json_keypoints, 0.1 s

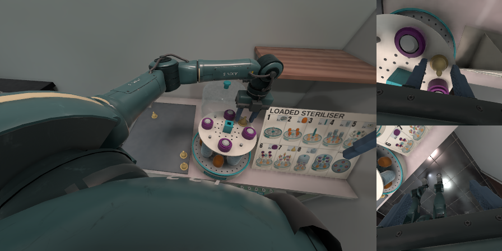R 404 -213 357, 0 0 -100, 0 -100 0, 110. L 524 76 223, -1 -1 -100, 49 -87 1, 46. Base. Head 36 49. Camera 92 47 596, 53 39 -75, 59 -80 0
{"right": {"points": [404.2, -213.3, 477.3, 404.1, -148.2, 357.3, 404.1, -278.2, 357.2]}, "left": {"points": [524.8, 77.0, 343.2, 540.2, 47.1, 223.4, 508.1, 104.4, 222.9]}, "base": [0.0, 0.0, 0.000], "head": [0.636, 0.850]}

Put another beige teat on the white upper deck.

{"right": {"points": [404.2, -213.5, 477.4, 404.1, -148.4, 357.4, 404.1, -278.4, 357.3]}, "left": {"points": [523.7, 88.6, 375.2, 539.1, 58.8, 255.4, 507.0, 116.0, 255.0]}}
